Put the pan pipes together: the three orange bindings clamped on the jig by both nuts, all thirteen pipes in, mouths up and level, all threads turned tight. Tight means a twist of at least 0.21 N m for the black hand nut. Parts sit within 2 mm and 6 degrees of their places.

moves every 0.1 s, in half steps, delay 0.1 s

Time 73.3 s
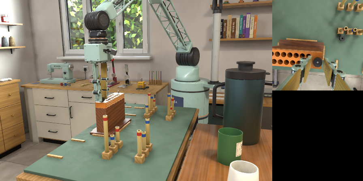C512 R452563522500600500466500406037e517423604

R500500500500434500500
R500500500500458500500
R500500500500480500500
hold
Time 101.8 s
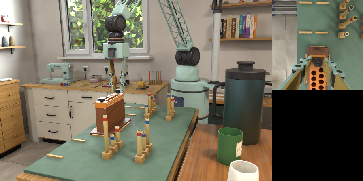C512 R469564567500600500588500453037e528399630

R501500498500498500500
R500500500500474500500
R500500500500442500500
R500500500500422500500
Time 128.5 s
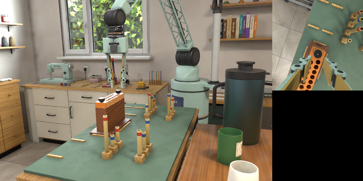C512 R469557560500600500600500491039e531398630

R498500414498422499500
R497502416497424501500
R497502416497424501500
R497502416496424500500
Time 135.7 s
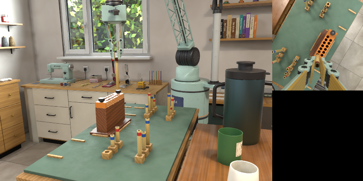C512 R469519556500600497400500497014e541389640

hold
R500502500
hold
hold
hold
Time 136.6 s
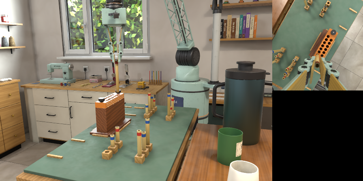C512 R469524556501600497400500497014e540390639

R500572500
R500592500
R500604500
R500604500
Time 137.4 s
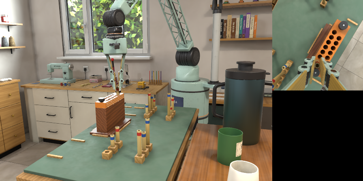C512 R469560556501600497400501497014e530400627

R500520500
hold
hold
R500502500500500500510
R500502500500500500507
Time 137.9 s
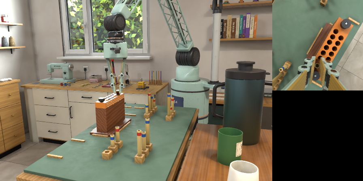C512 R469563556500600497400500497014e528401626

hold
hold
R500490500
R500476500
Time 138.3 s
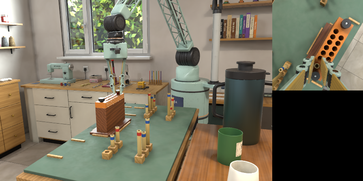C512 R469564556500600497400500497021e528402625

R511468501500504500500
R528468502500510500500
R555478507501518498508
R581488511503526499500
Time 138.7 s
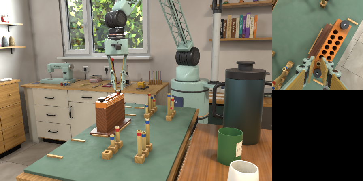C512 R471558556500600496400500500021e531399628

R600496513503532499500
R609500513503534499500
R608500515502534496500
R607500514502534496500
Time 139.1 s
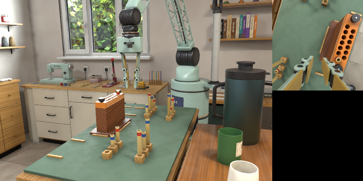C512 R490557559499600497402499521029e543393631

R607500514502534496500
R609500513502536496500
R607502513503536495500
R607504514503534495500
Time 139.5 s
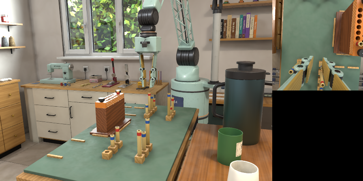C512 R513557561498600498411499545029e555387634

R597510512503530495500
R583520512503526495500
R558530508503518495500
R531530504502510496500
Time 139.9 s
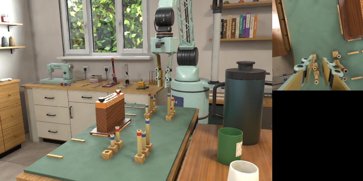C512 R532559564498600499423499564029e565385635

R513520502
R503510499
hold
R498500499499500497500
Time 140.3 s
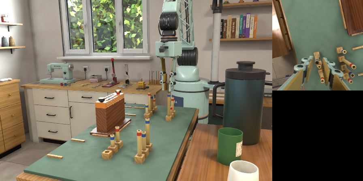C512 R537563565499600500426499567029e565386632

hold
hold
R500516500
R500530500
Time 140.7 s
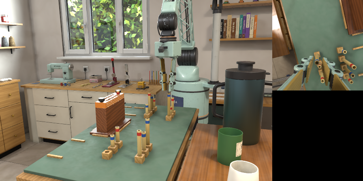C512 R537563564500600500426500567029e565386632

R500536500
R502528501
R502516501
hold
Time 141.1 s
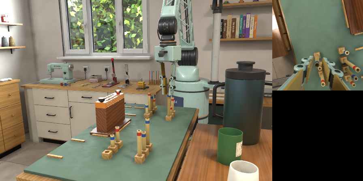C512 R537569564500600500426500567029e563389628

hold
R500500500500500500478
hold
hold
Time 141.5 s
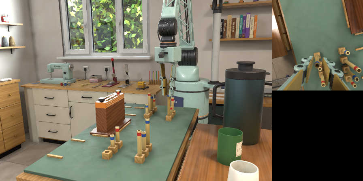C512 R537570564500600500426500567029e563389627

hold
hold
hold
R500496500
R500482500
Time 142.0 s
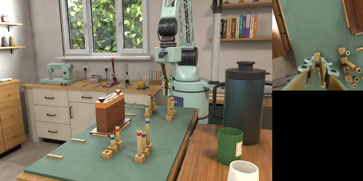C512 R537570564500600500426500567014e563389627

R500464500
R496448500
R485442499
R458440495
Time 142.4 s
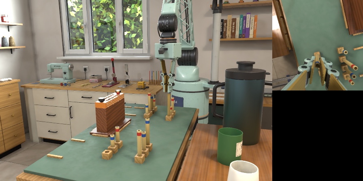C512 R536564564500600499426500567014e565386632

R428438492
R410440489
R405440489
R403442488
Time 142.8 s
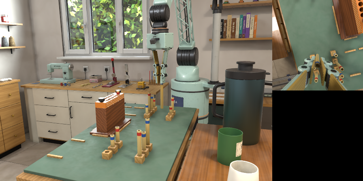C512 R524551563501600500426501567014e562384639

R401442489
R402444490
R402444490
R403444488
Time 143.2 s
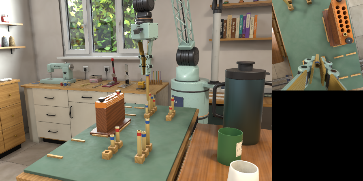C512 R505539561502600500426501567014e555385641

R403442488
R402444490
R401444489
R399450488
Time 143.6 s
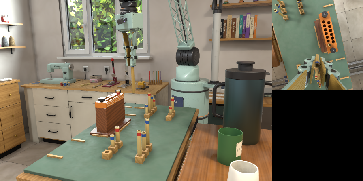C512 R485527559501600500426501567014e548387641

R402460487
R413486491
R430510493
R458528495
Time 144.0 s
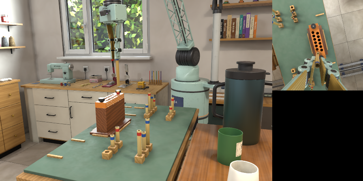C512 R466518557502600500426501567014e539391638

R483528498
R496518500
hold
R500500500
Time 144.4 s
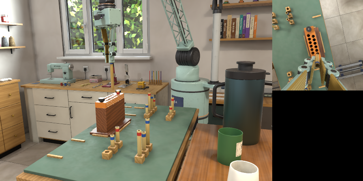C512 R461523556500600500426500567014e535393636

hold
R500502500
R498516499
R498530499
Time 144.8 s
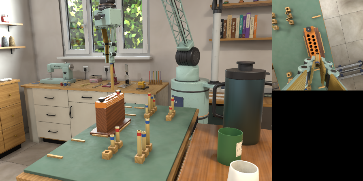C512 R461523556500600500426500567014e535393636

R498544499
R499552502
R499568502
R500584500
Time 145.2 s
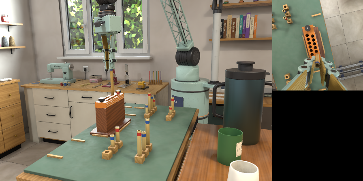C512 R460533556500600500426500567014e533395634

R500594500
R500596500
R500590500
R500582500
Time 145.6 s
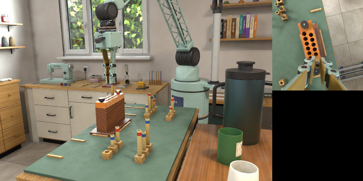C512 R460552556501600501426500567014e527401628

R500560500
R500536500
R502514501
hold
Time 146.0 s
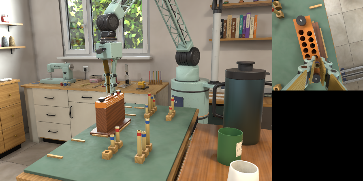C512 R460563556500600500426500567014e523405624

hold
R500502500500500500510
R500502500501500498507
hold
R498498499500500500500
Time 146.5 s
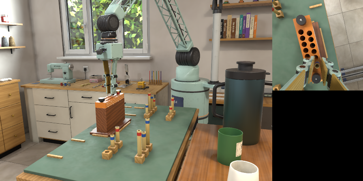C512 R461564556500600500426500567024e523405624

R500496500
R500482500
R504466502500498500500
R521454512500492500500
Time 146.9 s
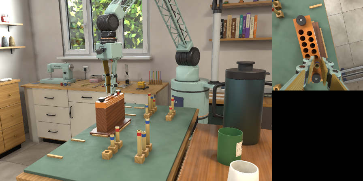C512 R460563556500600500426500567021e524405624

R541460525500484500508
R567480541500472500500
R585498553501464498500
R594514557501460498500
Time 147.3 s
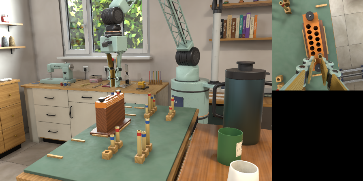C512 R468555561499600500419500559022e531398630

R594518557501460498500
R594522559501460498500
R594520559504462497500
R594522557504462497500
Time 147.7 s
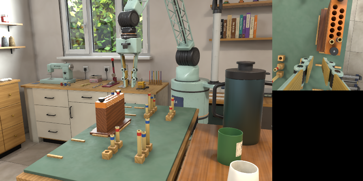C512 R487559573499600499406499533029e542390638

R593522555504462497500
R584522552502464496500
R568522542502470496500
R546522529503480495500
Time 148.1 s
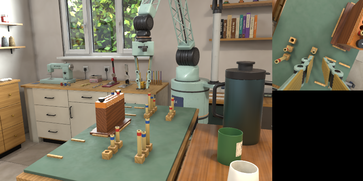C512 R506563584498600499400498507029e551385643

R526520515503490495500
hold
R502504501
R500500500501500498500
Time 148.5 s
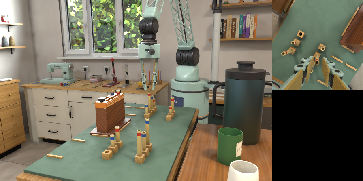C512 R513567588499600499400499497029e552385643

hold
R500502500
R500516500
R500530500
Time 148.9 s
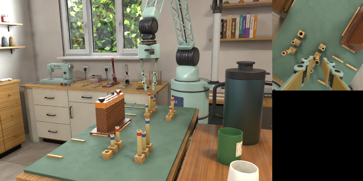C512 R513567588500600500400500497029e552385642

R500536500
R500528500
R500516500
hold
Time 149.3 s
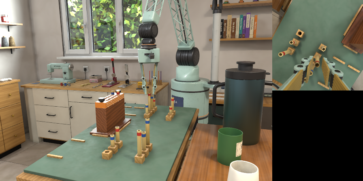C512 R513573588500600500400501497029e549388638

hold
R500498500500500500478
R500500500
hold
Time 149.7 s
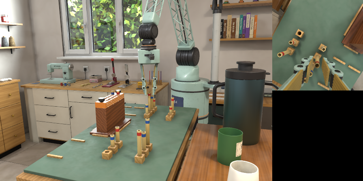C512 R513574588500600500400500497029e548388637

hold
hold
hold
R500496500
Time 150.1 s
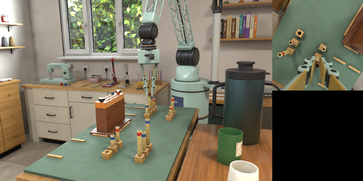C512 R513574588500600500400500497014e548388637

R500480500
R500458500
R498424499
R494400495
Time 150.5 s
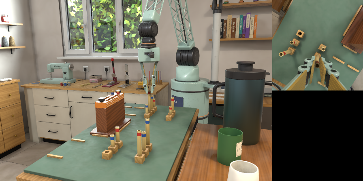C512 R513570588500600500400500497014e551386640

R482388487
R468394473
R453406459
R441416449
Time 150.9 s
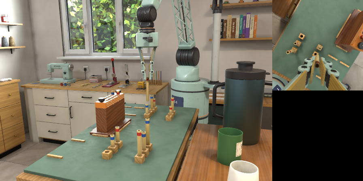C512 R509548586500600499400500497014e559380653

R429432441
R419446434
R414458429
R413462428
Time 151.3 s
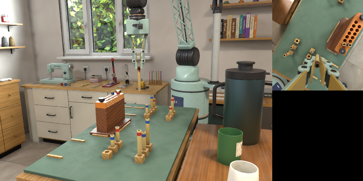C512 R496533574501600500400501497014e555382650

R413464428498500504500
R413468428
R418482431
R427496440
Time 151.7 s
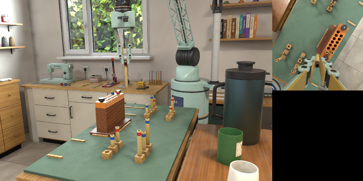C512 R478525560502600501400502497014e545388641

R452512461
R477520480
R493518492
hold
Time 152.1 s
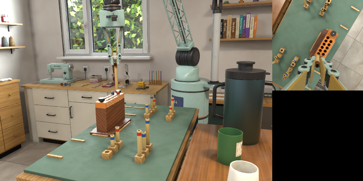C512 R468526551501600501400501497014e537394633

hold
hold
R499514502
R497528501
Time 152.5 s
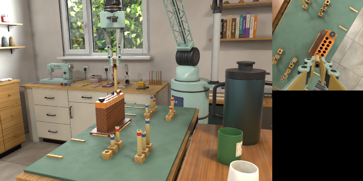C512 R468527551500600500400500497014e537394633

R498542499
R500548500
R500562500
R500574500
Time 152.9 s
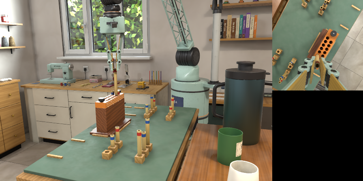C512 R467534551501600500400501497014e535396631

R500586500
R500590500
R500584500
R500574500
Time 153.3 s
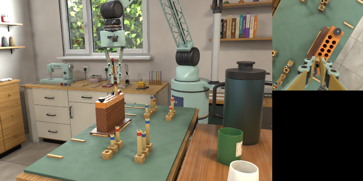C512 R467551551501600501400501497014e530401625

R500554500
R500534500
R500514500
hold
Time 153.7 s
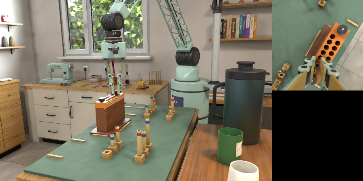C512 R467563551500600500400500497014e527405621

R500502500
hold
R500502500500500500510
R500502500500500500507
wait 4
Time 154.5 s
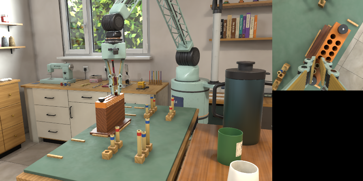C512 R467563551500600500400500497014e527405621

hold
hold
R500496500
R500484500
R502470496
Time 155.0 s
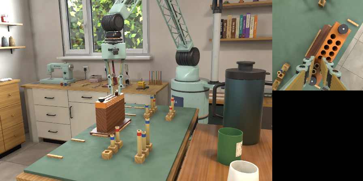C512 R467564551500600500400500497021e527405621

R510468480500506500500
R520478459501512498508
R533494429503520499500
R540504408502524501500
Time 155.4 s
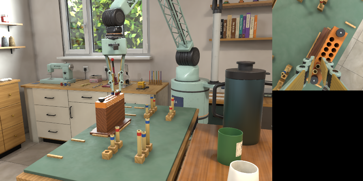C512 R469558547500600500400500501022e529404621

R546512398500528500500
R547514399498528499500
R546514398497528501500
R547514399497528501500
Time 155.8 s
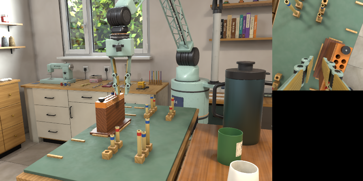C512 R478559527500600501402500520029e533410609

R548512397497530501500
R546514398496530500500
R547514396496528500500
R546514398496528500500
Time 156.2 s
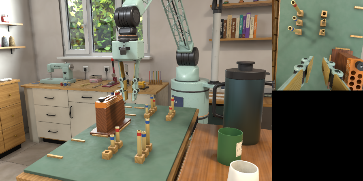C512 R487562506500600502409499541029e537419595

R546514398496528500500
R545514399496528500500
R542514409496524500500
R536518422496522500500
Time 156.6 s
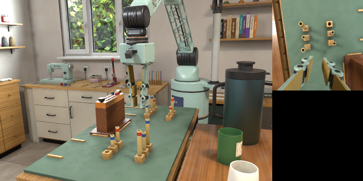C512 R497564485500600502419499558029e541430582

R523520449496514500500
R510518470496508500500
R503512488
hold
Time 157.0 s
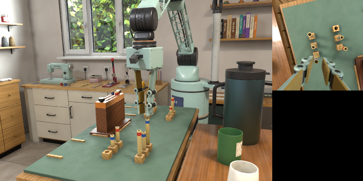C512 R502568474500600501426499567029e543439574

hold
R499500502498500499500
R500502500
R500516500
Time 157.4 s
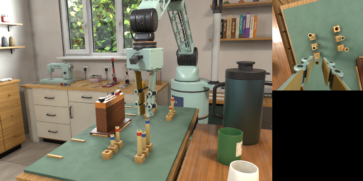C512 R502568473500600500426500567029e543438574

R500530500
R500536500
R500528500
R502516501
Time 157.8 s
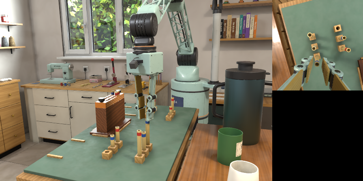C512 R502573473500600500426500567029e542440573

hold
hold
R500500500500500500478
hold
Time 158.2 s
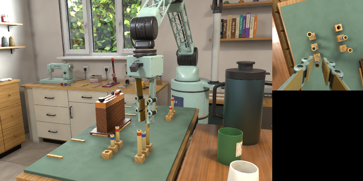C512 R503575473500600500426500567029e542440573

hold
hold
hold
hold
